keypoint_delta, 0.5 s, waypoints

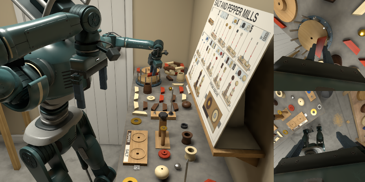R -126 295 560, 0 100 0, -36 0 -93, 110. L 104 568 1384, -12 95 28, 38 31 -87, 23. Base. Camera 662, 0 45 89, 100 0 0

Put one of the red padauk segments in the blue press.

R500500500 L504500504488493520504507479 B500500500
